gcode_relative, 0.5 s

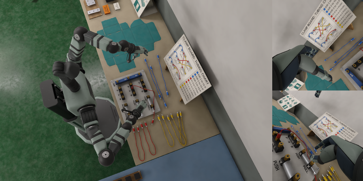R 441 -197 954, 23 39 -89, 84 38 38, 13, tips 12 21 104, 13 58 105, 6 37 62, -9 34 56. L 527 66 1149, 0 0 -100, -100 0 0, 81, tips 13 10 103, 18 -89 104, 3 -89 105, -11 -90 102. Base. Camera 310 -603 2408, 8 33 -94, 94 -34 -4

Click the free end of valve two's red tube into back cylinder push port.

T1 G91 G1 X3.6 Y-29.5 Z-0.2 A7.9 B6.6 C-13.3 S13.0
T2 G91 G1 X0.5 Y0.2 Z-0.2
